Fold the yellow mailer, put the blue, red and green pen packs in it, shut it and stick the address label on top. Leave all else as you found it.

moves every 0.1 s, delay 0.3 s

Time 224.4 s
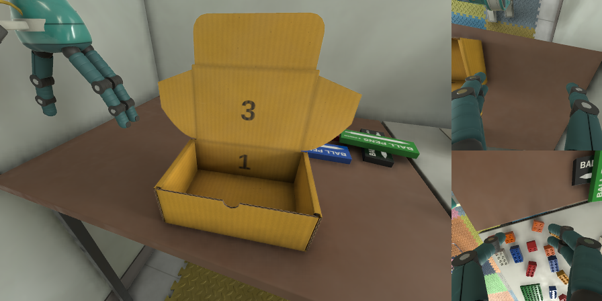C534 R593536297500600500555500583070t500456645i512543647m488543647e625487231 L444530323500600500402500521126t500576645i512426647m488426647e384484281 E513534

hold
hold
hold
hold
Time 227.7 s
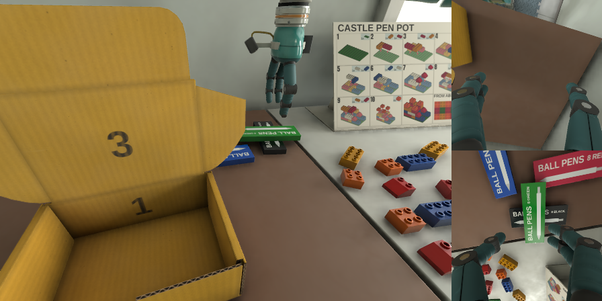C534 R531539360500600499498501600070t500456645i512543647m488543647e585487307 L400530275500600500408500462126t500576645i512426647m488426647e375484205 E478534

hold
hold
R499517499501501500500
R498534498
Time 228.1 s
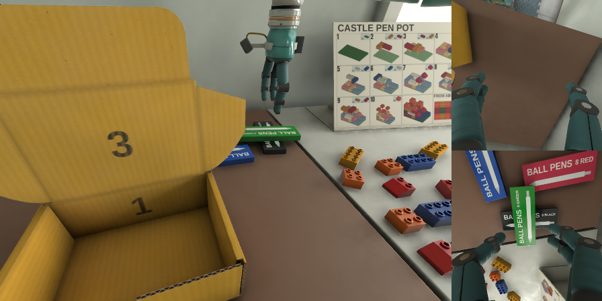C534 R529539364500600499498501600070t500456645i512543647m488543647e579486309 L400530275500600500408500462126t500576645i512426647m488426647e375484205 E478534

R499542497
R499539499
R499528500
R500516500
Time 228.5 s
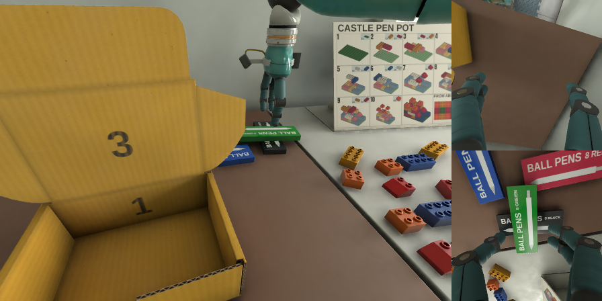C534 R529549363500600500499500600070t500456645i512543647m488543647e579490308 L400530275500600500408500462126t500576645i512426647m488426647e375484205 E478534

R500506500
hold
hold
hold
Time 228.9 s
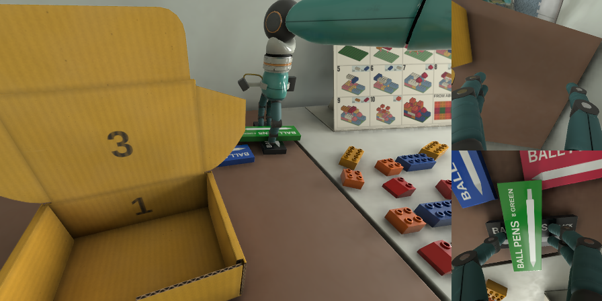C534 R529559363500600501499499600070t500456645i512543647m488543647e577496307 L400530275500600500408500462126t500576645i512426647m488426647e375484205 E478534

Rt500504500i500496500m500496500
Rt500505500i500495500m500495500
Rt500505500
Rt500505500i500495500m500495500
Rt500505500i500495500m500495500
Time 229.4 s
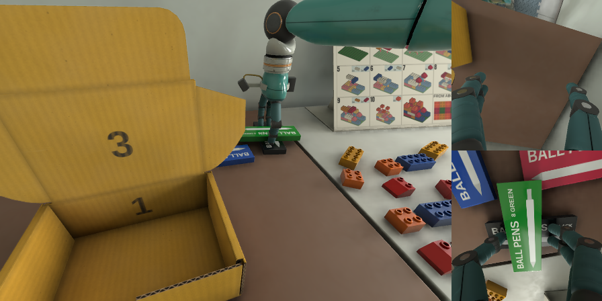C534 R529559363500600501499499600068t500457645i512542646m488542647e577496307 L400530275500600500408500462126t500576645i512426647m488426647e375484205 E478534

Rt500505500i500495500m500495500
Rt500505500i500495500m500495500
Rt500505500i500495500m500495500
Rt500505500i500495500m500495500
Rt500501500i500495500m500495500
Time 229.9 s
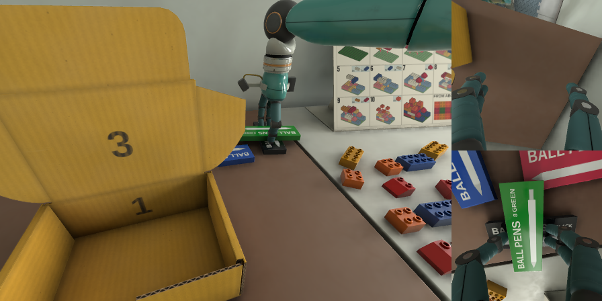C534 R529559363500600501499499600058t500462646i512538646m488537647e577496307 L400530275500600500408500462126t500576645i512426647m488426647e375484205 E478534

Ri500495500m500501500
Rt500503500i500499500m500498500
Rt500508498i500497499m500496499
Rt500512498i500494499m500493499
Ri500493499m500492499
Ri500492499m500491499
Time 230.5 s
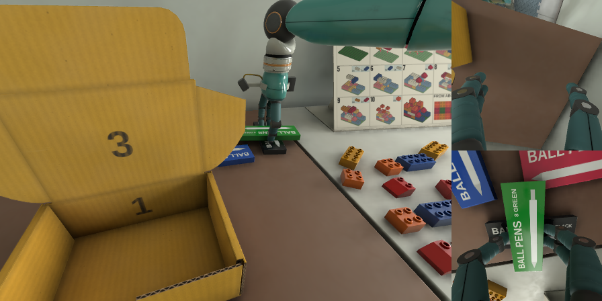C534 R529559363500600501499499600052t500465645i512534646m488534646e577496307 L400530275500600500408500462126t500576645i512426647m488426647e375484205 E478534

R501497499
R501478499
R501456499e509478505
R504451495
R511461487500499500500
R522478474499498500500
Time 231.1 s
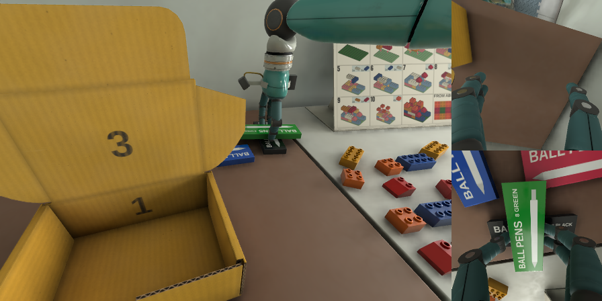C535 R529555363500600500499500600050t500466645i512534646m488533647e578494307 L400530275500600500408500462126t500576645i512426647m488426647e375484205 E478534

R530491463499496500500
R524498456499492500500
R510499454499488500500
R493500452499482500500
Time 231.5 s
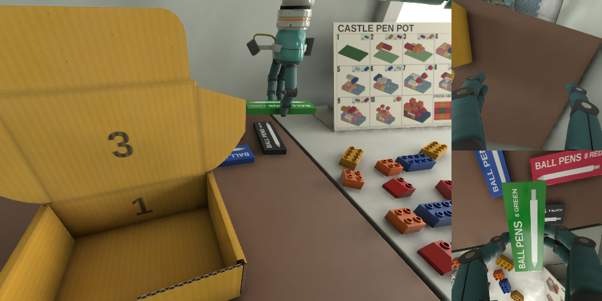C534 R534539357500600501498499600050t500466645i512533646m488533647e589487306 L400530275500600500408500462126t500576645i512426647m488426647e375484205 E478534

R481501450499477500500
R477500450499476500500
R476500450499476500500
R476500450499476500500e490505504
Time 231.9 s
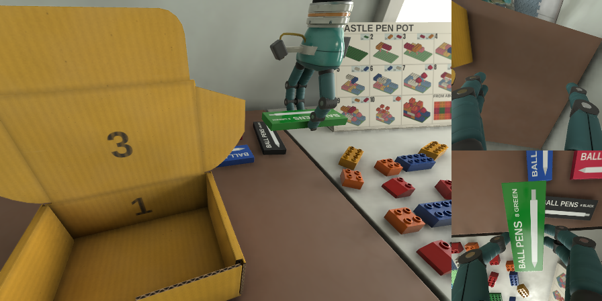C534 R539538337500600501479499598050t500466645i512533646m488533647e603488300 L400530275500600500408500462126t500576645i512426647m488426647e375484205 E478534

R476501450499475500500e486506506
R476500450499475500500e482501509
R475500452499478500500e476498512
R467499461500491500500e464497515
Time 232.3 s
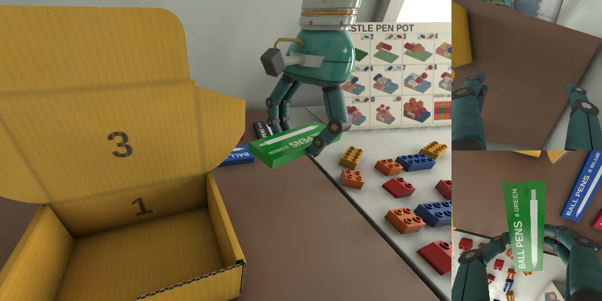C534 R528538315500600501446499584050t500466645i512533646m488533647e600490300 L400530275500600500408500462126t500576645i512426647m488426647e375484205 E478534

R459500470500505500500e452500516
R452500476500515500500e445498515
R449501480499520500500e442498511
R448499482500522501500e442499506
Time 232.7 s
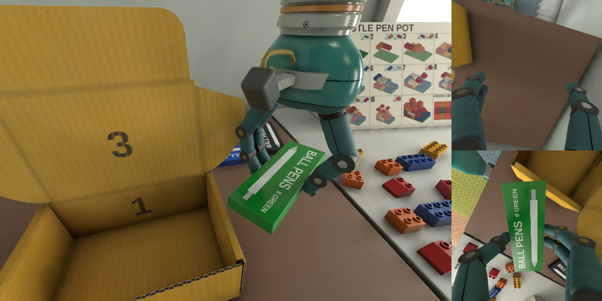C534 R516538295500600501425499566050t500466645i512533646m488533647e589490305 L400530275500600500408500462126t500576645i512426647m488426647e375484205 E478534

R449500481500523501500e443494503
R449500481500523501500e444495498
R451501483500521501500e449500492
R469511494500513500500
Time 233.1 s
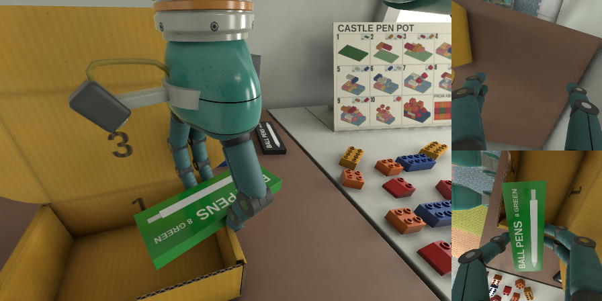C534 R495538286500600501445500583050t500466645i512533646m488533647e564490310 L400530275500600500408500462126t500576645i512426647m488426647e375484205 E478534

R488521505
R498529508
R499533506
R499535505
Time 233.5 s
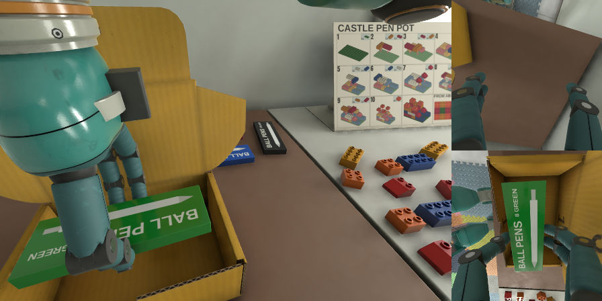C534 R476540280501600500470500595050t500466645i512533646m488533647e544489308 L400530275500600500408500462126t500576645i512426647m488426647e375484205 E478534

R499533505
R499526503
R500517500
R500507500
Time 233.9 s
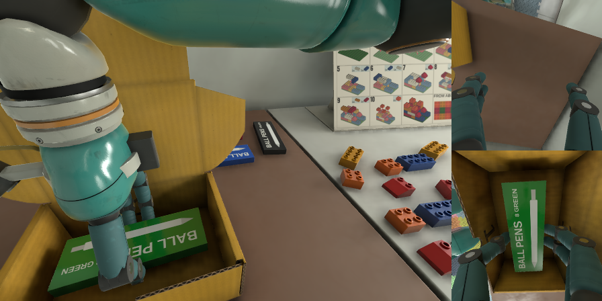C534 R475554283501600500471500596050t500466645i512533646m488533647e545496305 L400530275500600500408500462126t500576645i512426647m488426647e375484205 E478534

R500502500
hold
hold
Rt500505499i500496499m500496499
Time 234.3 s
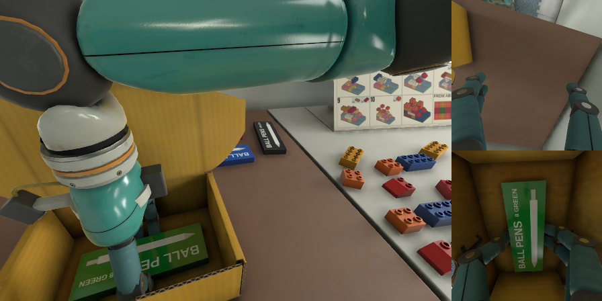C534 R474562283501600500470500596050t500466645i512533646m488533647e545500304 L400530275500600500408500462126t500576645i512426647m488426647e375484205 E478534

Rt500500501i500499500m500499500
Rt500498500i500502500m500502500
Rt500497500i500503500m500503500
Rt500496500i500504500m500504500
hold
Rt500497500
Ri500503500m500503500
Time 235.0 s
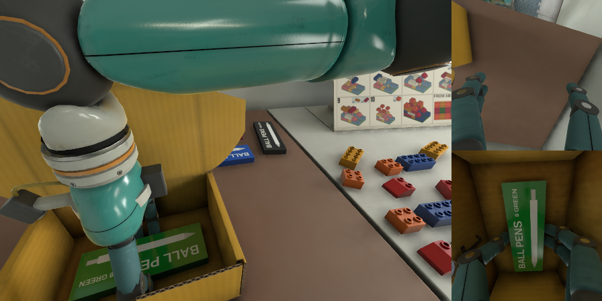C534 R474562283500600500470500596054t500464646i512535646m488535646e545500304 L400530275500600500408500462126t500576645i512426647m488426647e375484205 E478534

R501490500
R501470500t500498500
R500458500t500499500i500500501
R500461498i500499500m500499500
R501468497500500500500t500501500i500499500e497482506
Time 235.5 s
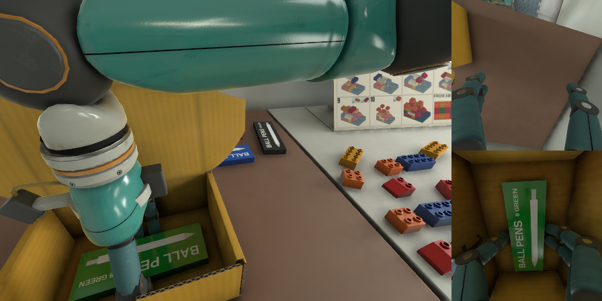C534 R475561283500600500470500596060t500461646i512538646m488538646e545499304 L400530275500600500408500462126t500576645i512426647m488426647e375484205 E478534

R501469496e497482506
R501476497
R500489499
R500498500
